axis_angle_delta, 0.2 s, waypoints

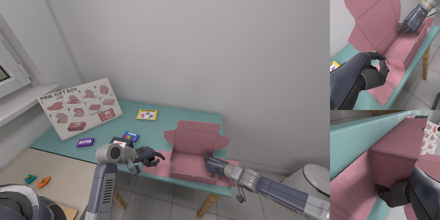R 511 -179 750, 78 -4 -62, -7 99 -14, 0, tips 17 38 123, 21 50 126, 4 49 123, -12 47 120, -28 89 109. L 381 123 847, -9 -23 -97, -83 55 -5, 0, tips 32 -78 94, 29 -110 121, 5 -40 64, -10 -38 58, -22 -37 54. Base. Camera 111 16 1447, 74 13 -66, 17 -99 0

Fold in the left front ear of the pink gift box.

right position: 0.3 -0.5 -1.0; rotation: -0.19 -0.98 0.06 1.5; gripper: 0.0; thumb: 0.4 3.0 -1.5; index: -0.2 -2.0 -0.9; middle: 0.1 -0.7 -0.4; ring: 0.0 -0.1 -0.1; little: 0.1 -0.1 0.1
left position: -1.4 7.9 -5.0; rotation: -0.35 -0.51 0.79 24.3; thumb: 0.0 -0.1 0.0; index: 0.0 -0.1 0.0; middle: 0.0 0.0 0.0; ring: 0.0 0.1 0.0; little: 0.0 0.0 0.0
base: 0.0 0.0 0.0
